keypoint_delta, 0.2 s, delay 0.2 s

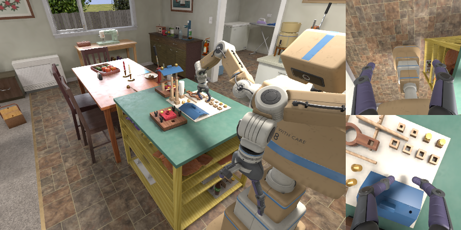R 235 673 1295, 21 94 27, 79 0 -62, 39, tips 0 -28 146, 0 28 146. L 196 504 360, 0 100 0, -53 0 85, 126, tips 0 75 146, 0 -74 147. Base. Camera 768, -1 53 85, 100 2 0

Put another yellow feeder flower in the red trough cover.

R596514550511504491498504466t500500500 L500500500500500500500500500 B500500500
